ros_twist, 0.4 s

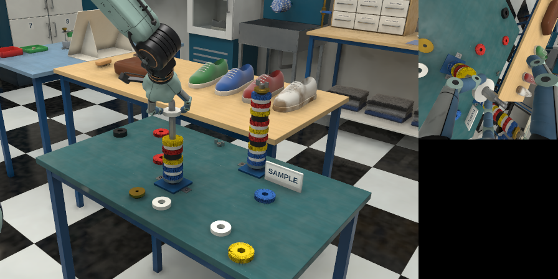R 476 -166 236, 47 45 -76, 86 -3 51, 81, tips 0 -13 145, 71 41 147, -45 26 147. Base. Camera -248 -930 612, 70 58 -41, 65 -76 2

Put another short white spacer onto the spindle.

twist: {linear: {x: -0.002, y: -0.001, z: -0.148}, angular: {x: 0.00, y: 0.00, z: 0.00}}
gripper: {position: 0.067}
thumb: {thumb_x: 0.000, thumb_y: 0.000, thumb_z: 0.000}
index: {index_x: 0.000, index_y: 0.000, index_z: 0.000}
middle: {middle_x: 0.000, middle_y: 0.000, middle_z: 0.000}
cmd_vel: {linear: {x: 0.000, y: 0.000}, angular: {z: 0.000}}
